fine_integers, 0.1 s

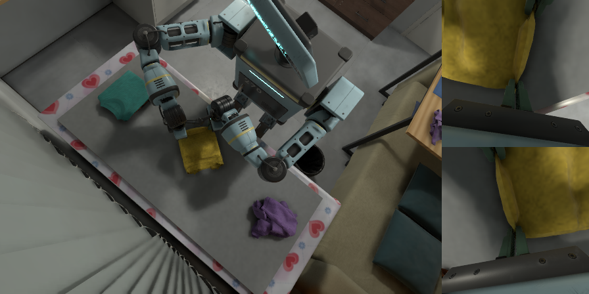R 428 -173 46, -11 5 -99, 56 83 -2, 6. L 316 -95 50, 10 -8 -99, -57 -82 1, 5. Base. Camera 708 81 1086, -32 -7 -95, -62 77 16
42833,-17322,4643,-8938,-28858,-294,570,31551,-9514,4991,29484,-9273,1781,520,0,0,0

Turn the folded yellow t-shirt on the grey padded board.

44171,-17880,4636,-7314,-29224,67,0,32097,-11326,4973,29783,-7527,1798,0,0,2,0
